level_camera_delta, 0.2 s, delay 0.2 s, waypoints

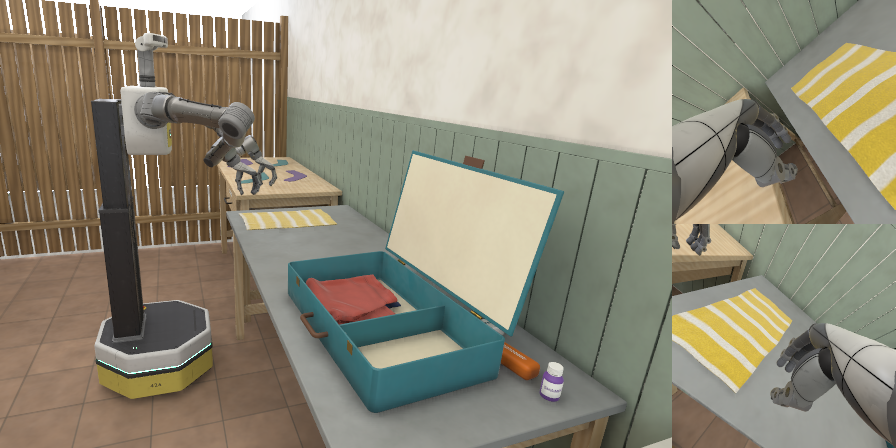R -387 484 1959, 0 100 0, 89 0 45, 34, tips 14 26 134, 25 76 136, 7 76 136, -11 76 131. L -365 535 2379, -8 100 -2, -96 -9 -28, 34, tips 15 -26 134, 25 -76 135, 7 -76 136, -11 -76 132. Base. Camera 685, 1 30 95, 100 -5 0

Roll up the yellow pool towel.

R500535500500499500499t500499500i500500500m500500500r500500500 L500535500500500500501t500499500i500500500m500500500r500500499 B500500500
